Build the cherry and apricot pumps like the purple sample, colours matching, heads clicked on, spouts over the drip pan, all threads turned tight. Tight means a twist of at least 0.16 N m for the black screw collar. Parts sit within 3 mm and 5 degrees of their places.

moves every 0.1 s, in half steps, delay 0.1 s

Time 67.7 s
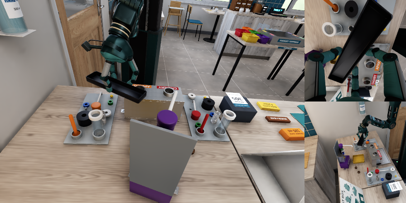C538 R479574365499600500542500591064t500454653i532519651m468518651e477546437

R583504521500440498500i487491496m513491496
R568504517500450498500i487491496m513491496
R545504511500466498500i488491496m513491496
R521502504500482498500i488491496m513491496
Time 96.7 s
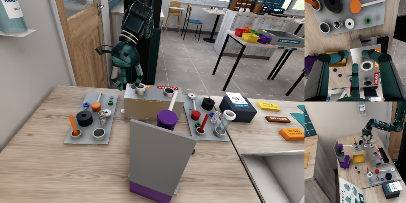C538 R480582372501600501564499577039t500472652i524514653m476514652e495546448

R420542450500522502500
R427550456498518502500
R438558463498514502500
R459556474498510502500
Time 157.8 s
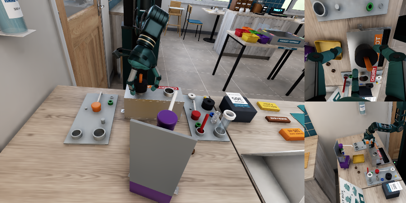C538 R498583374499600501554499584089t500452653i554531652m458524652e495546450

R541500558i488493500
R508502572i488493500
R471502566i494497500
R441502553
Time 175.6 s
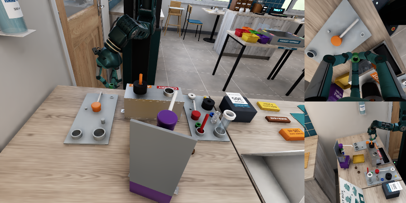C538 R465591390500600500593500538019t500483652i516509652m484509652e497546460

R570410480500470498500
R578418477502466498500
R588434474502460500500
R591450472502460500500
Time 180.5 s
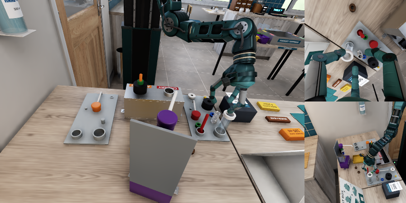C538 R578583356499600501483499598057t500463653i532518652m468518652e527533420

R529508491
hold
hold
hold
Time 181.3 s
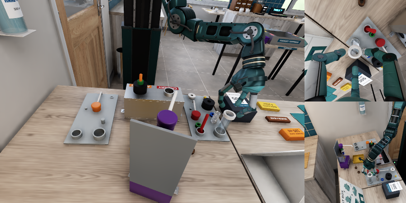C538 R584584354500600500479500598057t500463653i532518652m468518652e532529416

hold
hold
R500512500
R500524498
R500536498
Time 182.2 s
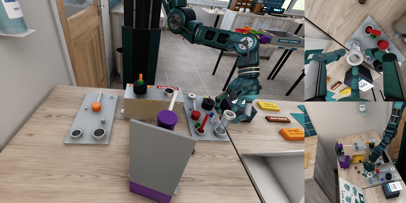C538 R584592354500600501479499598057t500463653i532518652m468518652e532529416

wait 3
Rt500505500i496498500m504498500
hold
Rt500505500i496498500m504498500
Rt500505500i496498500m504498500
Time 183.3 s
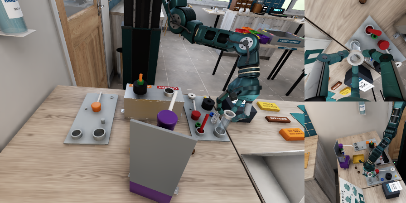C538 R584592354500600500479500598041t500472653i526515653m474515653e532529416

Rt500513495i484491493m516491493
Rt500521489i474485485m527485485
R500486500t500523488i471484483m529483483
R500462500t500523489i472484484
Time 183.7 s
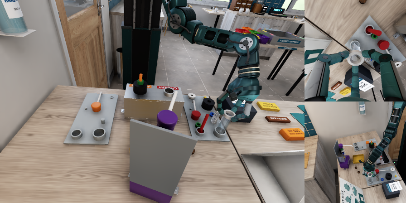C538 R584592354500600500479499598037t500474652i524514652m476514652e532529416

R490436505t500522490
R473420513500498500500
R451418526500498500500
R429428534
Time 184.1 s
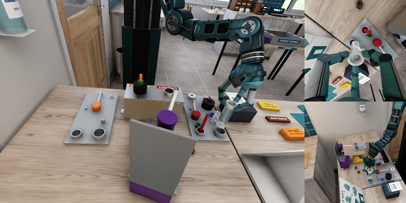C538 R580579355500600500478500598037t500475652i524514651m476514652e530531418

R416440541
R410450542
R408456544
R404460545500502502500
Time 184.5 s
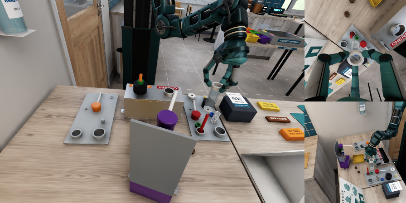C538 R563566364501600499478501598037t500475652i524514651m476514652e521538424

R403464547500504502500
R403468549502506502500
R403474547502508502500
R404480545502510500500
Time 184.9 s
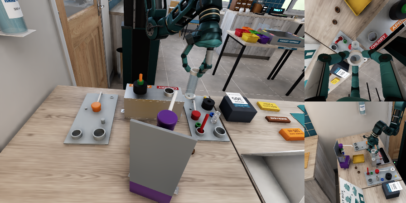C538 R544559374500600499481501598037t500475652i524514651m476514652e511543432

R416490539502510500500
R437500531500510502500
R460506519
R483504508
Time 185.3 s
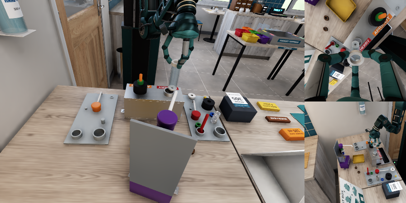C538 R528557381501600499488501599037t500475652i524514651m476514652e502545440

hold
hold
hold
R500504498502500500500
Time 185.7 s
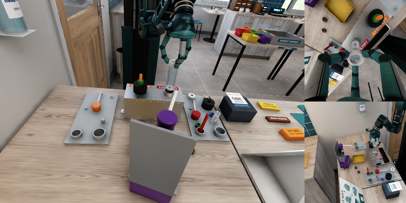C538 R527558382500600500488500599037t500475652i524514651m476514652e501546441

R500510496504500500500
R500516498
R500522500500504500500
R500526500500516500500
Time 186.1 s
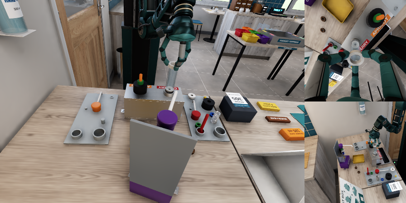C538 R527560381500600501488499599037t500475652i524514651m476514652e501546441

R500526500500528500500
R500522500500536500500
R500522500500538500500
R500522500500538500500
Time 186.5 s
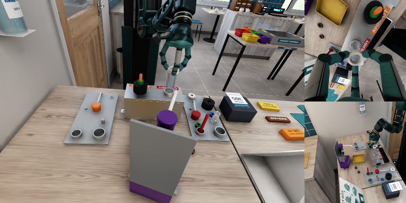C538 R527565381500600501509499600037t500475652i524514651m476514652e500546444

R500522500500536500500
R498524500500536500500
R500532500500532502500
R500556500500520502500
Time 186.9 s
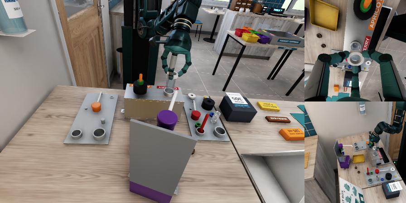C538 R527571381501600501534499594037t500475652i524514651m476514652e500546444

R500576500
R498576502
R500560502
R500534500
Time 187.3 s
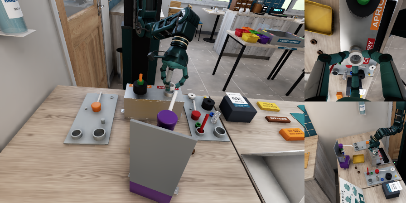C538 R527585381500600502540499592037t500475652i524514651m476514652e498546448

R500512500
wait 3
R500502500t500517493i478488489m522488489
Rt500506498i492496497m508496497
Rt500499500i501500500m499500500
Rt500499500
Rt500498500i501501500m499501500
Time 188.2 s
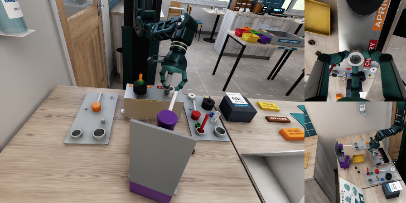C538 R527588381500600501540499592041t500473652i525515652m475515652e497546449

Rt500498500i501501500m499501500
R500500500t500494500i505503500m495503500
R500494500t500492500i506504500m494504500
R502472500i505503500m495503500
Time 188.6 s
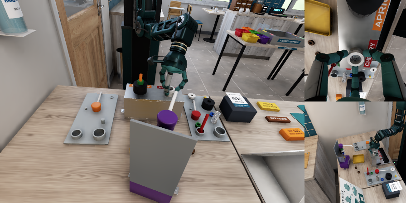C538 R527588381500600501540499592048t500468652i528516652m472516652e497546449

R509454505500494498500m498501500
R539458522500478498500
R571480540500460500500
R590506550500448502500
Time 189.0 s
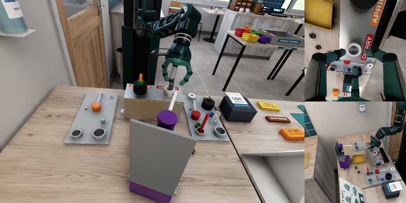C538 R534580386501600501526499597057t500463652i532519652m468518652e498546448

R592526554500446500500
R592538554500448498500
R590544552500450498500
R590548550500452498500
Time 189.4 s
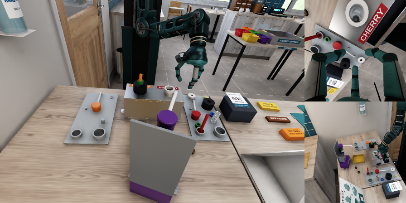C538 R551586395500600500493499600057t500463652i532519652m468518652e498546449

R588552551500452498500
R588554551500454498500
R586556551500458498500
R584558547500462498500
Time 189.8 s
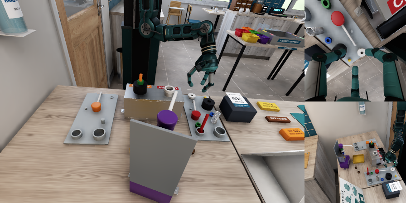C538 R569596406499600500460500592057t500463652i532519652m468518652e502546449

R575560544502466498500
R558554534502474498500
R539544522500482498500
R519526510500490498500
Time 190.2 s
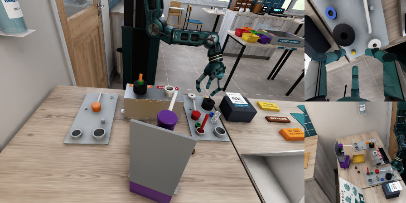C538 R584609414499600500440500580057t500463652i532519652m468518652e511545447

hold
hold
hold
R500510502t500505500i496498500m504498500
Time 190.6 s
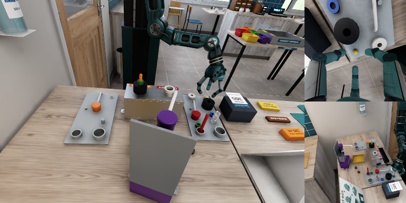C538 R585610415500600500439500579057t500463652i532519652m468518652e511545447

R500522502t500510500i491495500m509495500
R500526502t500511500i491495500m510494500
R500524500t500510500i491495500m509495500
R500522500t500502499i497498499m503498499
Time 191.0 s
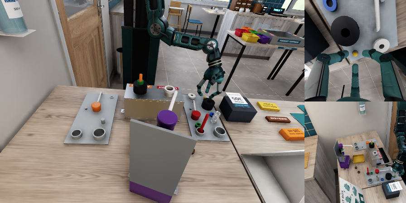C538 R585614415500600500439500579038t500474652i524514652m476514652e512545447

R498522500t500501500i500500501m501500500
R500518500i501500500
R500514500t500504500i496498499m504497499
R500508500t500501500i498499500m501499500
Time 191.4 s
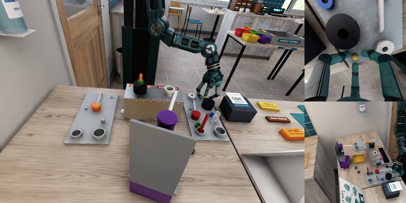C538 R585619415500600500439500579032t500477652i522513652m479512652e513545447

Ri499499500m501499500
Rt500503499i495497499m505497499
Rt500499500i501500500m499500500
Rt500503499i497498499m503498499
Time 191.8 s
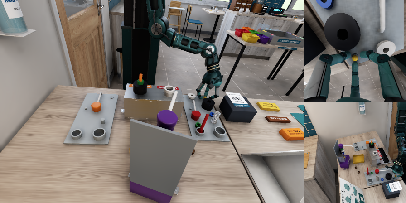C538 R585619415500600500439500579026t500479651i519511651m482510651e513545447

Rt500499501i501501501m498501501
Rt500501500i497498500m503498500
R502498500t500504499i494496498m506496498
Rt500499501i501500501m498501501
Rt500498501
hold
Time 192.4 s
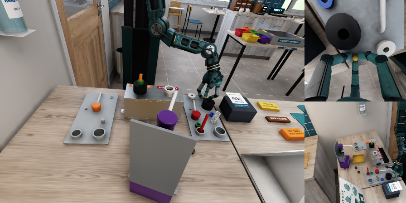C538 R585619415500600500439500579019t500481651i515509651m486508651e513544447

hold
Rt500505500i495497500m504498500
Ri495497500
Rt500505500i495497500m505497500
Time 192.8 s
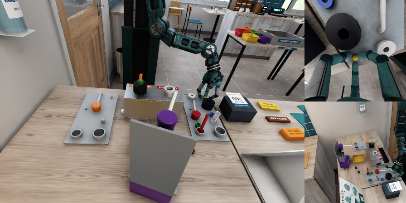C538 R585619415500600500439500579023t500480652i517510653m482510653e513544447

Rt500505500i495497500m505497500
Rt500505500i495497500m505497500
Rt500505500i499499499m505497500
Rt500501499i497498498m502499499
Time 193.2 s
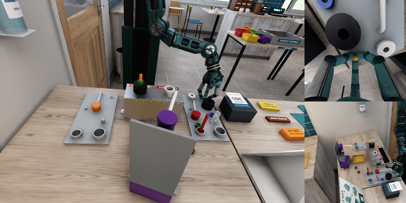C538 R585619415500600500439500579014t500485653i513508654m487507653e513544447

R500502502t500504498i492496496m505497497
Rt500507496i489494494m508495494
Ri490494495m508496495
R496486498m507496496
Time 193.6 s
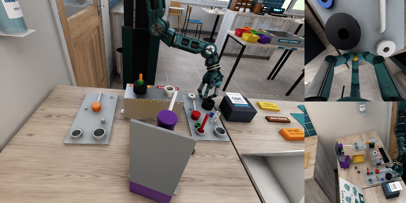C538 R585619415500600500439500579012t500486653i513507653m488507652e513544447

R492462497500502500500
R476438487500508500500t500506497
R453426473500514500500
R431426459500520500500t500507497i490494495m508495496
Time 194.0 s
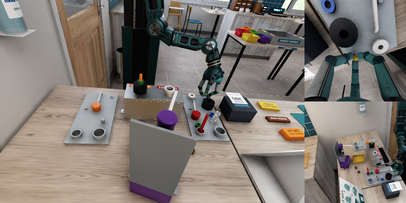C538 R583612414500600500441500581011t500486652i513507653m488507652e510545447

R418432453500524502500t500508496i489493494m509495495
R414440449500528502500t500509496i488492494m511494495
R412444449500530502500
R410448448500534502500
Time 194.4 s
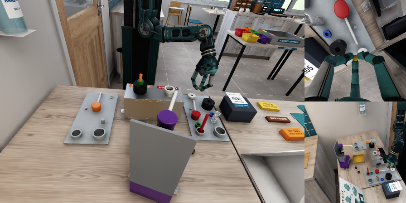C538 R565596404501600500457500590011t500486652i512507653m488507652e498546450

R410450448500536502500m510494494
R408454446500536502500
R405458444498538502500
R405462444498540502500
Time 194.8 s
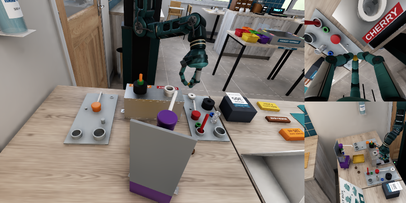C538 R549587395501600501478500598011t500486652i512507653m489507652e495546452

R407466444500540502500
R422484452500534502500
R450510469498524502500
R474522485498512502500
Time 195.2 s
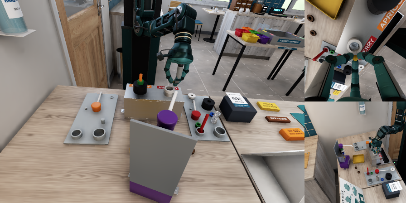C538 R530580384501600501505499600011t500486652i512507653m489507652e495546452

Rt500506497i491494495m507496496
Ri491494495
Ri491494495
Ri491494495
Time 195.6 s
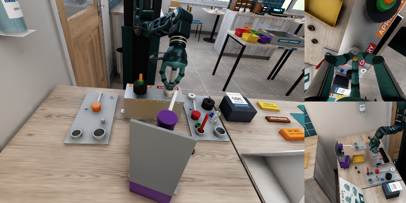C538 R527583382500600500510500600011t500486652i512507653m488507652e495546452

Rt500503499i496497498m504498498
R500502498t500500501i499500500m501500500
Rt500499500i501500500m499500500
Rt500499500i501501500m499501500
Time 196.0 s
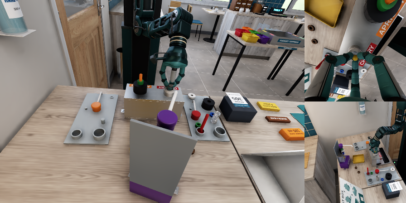C538 R527584382500600500510500600013t500485653i513508654m488507653e495546452

Rt500498499i502501499m498501499
R500498500t500497499i502501499m497501499
Rt500492499i507504499m493504500
Rt500489500i510506500m490506501
